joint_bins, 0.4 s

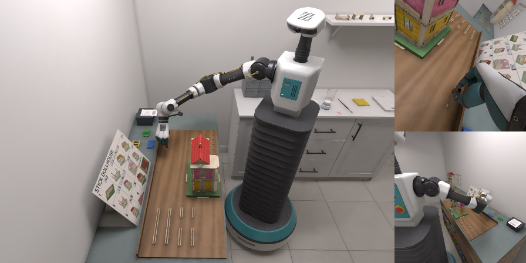R joints 2 62 70 92 -60 -56, 386 -577 92, -1 0 -100, 87 49 -1, 2, tips 15 32 124, 16 55 126, 6 44 66, -10 41 59, -22 41 53. Torso joints 457. Base. Camera 1265 153 1119, -67 -39 -63, -51 86 0

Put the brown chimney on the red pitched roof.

116 146 179 117 139 187 0 128 128 128 128 128 128 128 129 128 127 129 127 128 128 128 128 128 128 128
